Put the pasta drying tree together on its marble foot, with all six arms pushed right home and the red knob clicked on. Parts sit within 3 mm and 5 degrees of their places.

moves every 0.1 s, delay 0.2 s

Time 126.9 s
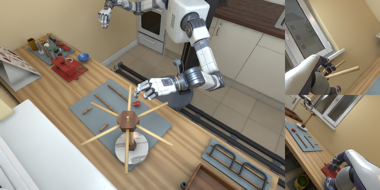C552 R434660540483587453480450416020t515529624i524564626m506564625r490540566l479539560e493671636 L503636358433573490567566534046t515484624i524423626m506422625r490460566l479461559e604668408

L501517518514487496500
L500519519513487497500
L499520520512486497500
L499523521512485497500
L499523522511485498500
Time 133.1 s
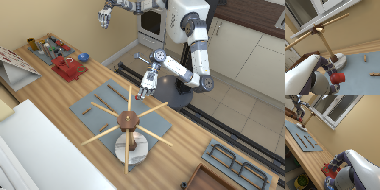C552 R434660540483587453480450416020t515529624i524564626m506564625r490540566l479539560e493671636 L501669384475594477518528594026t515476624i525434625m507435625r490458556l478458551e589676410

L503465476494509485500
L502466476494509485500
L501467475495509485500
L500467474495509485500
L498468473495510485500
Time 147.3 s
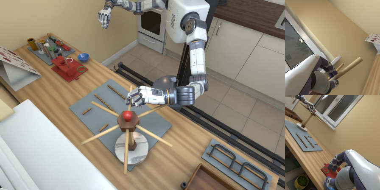C552 R434660540483587453480450416020t515529624i524564626m506564625r490540566l479539560e493670636 L491638350424563489564577496008t515465624i524442625m507442626r490460561l479460555e582670407

L498500500501498500500
hold
Lr500499499l500499499
hold
hold
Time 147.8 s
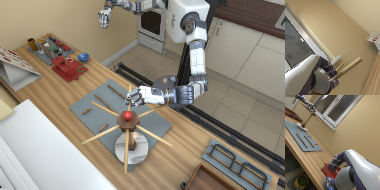C552 R434660540483587453480450416020t515529624i524564626m506564625r490540566l479539560e493670636 L490638350424564488564577498008t515465624i523442625m506442625r490458557l478458552e582671407

L500499500r499499499
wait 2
L501499500501501500500
L501499500502502499500
hold
L500501499499500500500
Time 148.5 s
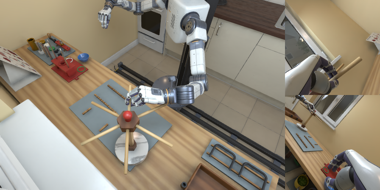C552 R434660540483587453480450416020t515529624i524564626m506564625r490540566l479539560e493670636 L490637350424564488564577498008t515465624i523442625m506442625r490458557l478458552e582670407

L499503499497499500500
hold
hold
hold
hold
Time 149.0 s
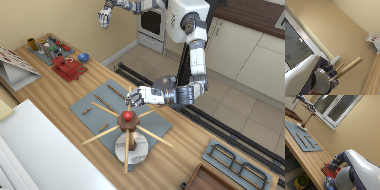C552 R434660540483587453480450416020t515529624i524564626m506564625r490540566l479539560e493670636 L490638349424564488565576496008t515465624i523442625m506442625r490458557l478458552e582670406

hold
L500499500
Lt500491498i500503500m499507497
L500499500501501500500
L500500500502501501500
L500500500502501501500
L500500501502501500500
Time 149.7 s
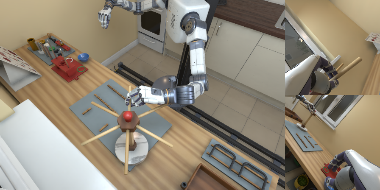C552 R434660540483587453480450416020t515529624i524564626m506564625r490540566l479539560e493670636 L490638349424564488565576496008t515465625i523442626m506443625r490458557l478458552e582670406

L500501500500501500500
L500502499497499500500
hold
hold
hold
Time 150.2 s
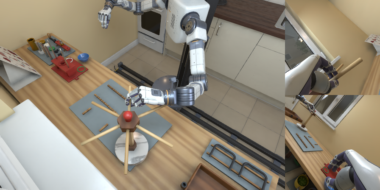C552 R434660540483587453480450416020t515529624i524564626m506564625r490540566l479539560e493670636 L490638349424564489564577496008t515465625i524442626m506443625r490458557l478458552e581670406

L499500500501500500500
L498499501502499500500
hold
hold
hold
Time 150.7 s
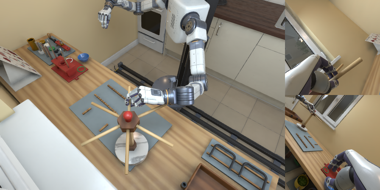C552 R434660540483587453480450416020t515529624i524564626m506564625r490540566l479539560e493670636 L490638350424564489564577497008t515465625i524442626m506443625r490458557l478458552e581670406

hold
Lt500494498i500502499m500504498
Lt500499500i500501500m500501500
Lt500502500i500498500m500498500
Lt500503500i500496500m500496500
Lt500506500i500493500m500493500r500500501l500500501
